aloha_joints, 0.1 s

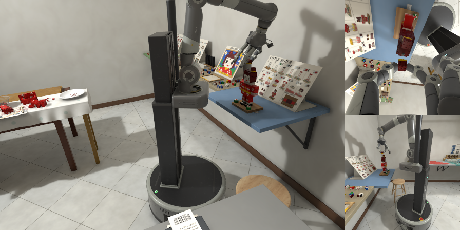R joints 1 0 16 110 -10 95 120, 408 183 1099, -22 27 -94, -75 -66 -1, 17, tips 0 -22 175, 30 94 176, 0 18 177, -30 97 176. Torso joints 684. Base. Camera 209 -1232 1427, -19 87 -45, 98 18 -7
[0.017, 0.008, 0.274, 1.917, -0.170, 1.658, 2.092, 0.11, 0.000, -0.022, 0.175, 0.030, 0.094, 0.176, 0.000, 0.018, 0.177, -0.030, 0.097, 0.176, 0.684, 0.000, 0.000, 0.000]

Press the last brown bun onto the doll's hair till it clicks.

[0.016, 0.014, 0.271, 1.954, -0.144, 1.613, 2.116, 0.01, 0.000, -0.002, 0.167, 0.030, 0.095, 0.176, 0.000, -0.015, 0.162, -0.030, 0.096, 0.176, 0.684, 0.000, 0.000, 0.000]
